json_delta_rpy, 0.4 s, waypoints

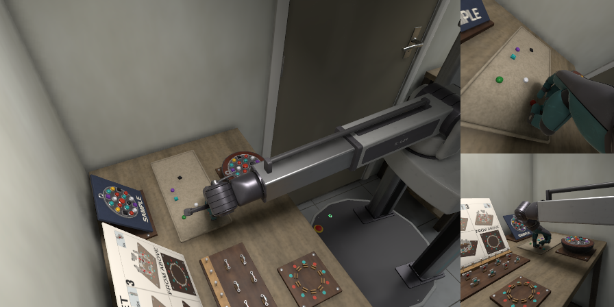R 771 -26 13, 0 0 -100, -9 -100 0, 1, tips 17 33 104, 19 63 105, 7 36 86, -9 32 78, -19 32 71. Base. Camera 882 548 828, -21 -69 -69, -96 29 0

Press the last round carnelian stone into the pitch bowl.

{"arm": {"position": {"x": 3.1, "y": -0.2, "z": -10.7}, "rotation": {"roll": 0.0, "pitch": -0.3, "yaw": 0.3}, "grip": 0.00, "thumb": {"thumb_x": 0.0, "thumb_y": 5.0, "thumb_z": 0.0}, "index": {"index_x": 0.0, "index_y": -5.0, "index_z": -1.0}, "middle": {"middle_x": 0.0, "middle_y": 0.1, "middle_z": 0.2}, "ring": {"ring_x": -0.2, "ring_y": -0.3, "ring_z": -1.0}, "little": {"little_x": 0.4, "little_y": 0.1, "little_z": 0.3}}, "base": {"forward": -0.3, "left": -0.1, "turn_left": 0.0}}
